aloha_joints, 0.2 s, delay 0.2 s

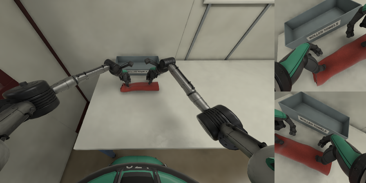R joints 47 14 -33 68 34 -68 28, 623 -86 850, -16 28 -95, 99 3 -16, 38, tips 13 22 124, 24 75 126, 7 76 126, -10 40 66, -21 39 60. L joints 69 24 -79 61 65 -50 44, 622 66 827, -20 -28 -94, -98 4 20, 41, tips 15 -19 124, 24 -75 126, 6 -75 125, -10 -41 66, -21 -40 59. Torso joints 290. Base. Head 0 46. Camera 113 0 1341, 64 0 -77, 0 -100 0
[1.211, 0.415, -1.388, 1.073, 1.136, -0.866, 0.775, 0.43, 0.015, -0.019, 0.124, 0.024, -0.075, 0.126, 0.006, -0.075, 0.125, -0.010, -0.041, 0.066, -0.021, -0.040, 0.059, 0.823, 0.239, -0.568, 1.178, 0.589, -1.189, 0.489, 0.40, 0.013, 0.022, 0.124, 0.024, 0.075, 0.126, 0.007, 0.076, 0.126, -0.010, 0.040, 0.066, -0.021, 0.039, 0.060, 0.290, 0.000, 0.000, 0.000, -0.001, 0.799]

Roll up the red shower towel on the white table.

[1.207, 0.417, -1.390, 1.074, 1.130, -0.859, 0.777, 0.39, 0.012, -0.023, 0.124, 0.024, -0.075, 0.126, 0.006, -0.076, 0.125, -0.010, -0.041, 0.066, -0.022, -0.040, 0.059, 0.781, 0.295, -0.589, 1.313, 0.566, -1.157, 0.524, 0.44, 0.015, 0.018, 0.125, 0.024, 0.076, 0.126, 0.007, 0.076, 0.126, -0.010, 0.040, 0.066, -0.021, 0.040, 0.060, 0.290, 0.000, 0.000, 0.000, -0.001, 0.799]
